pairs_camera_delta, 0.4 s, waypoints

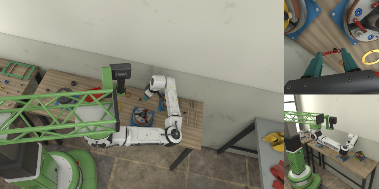R 42 14 1440, -23 40 89, -66 61 -44, 50. Base. Camera 1313, 10 -53 -84

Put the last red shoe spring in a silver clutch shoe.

position x=-41 y=+49 z=-73 rotation rx=+0.4 ry=-14.4 rz=-40.4 grip=-4 | base forward=+0 left=+0 turn_left=+0.0
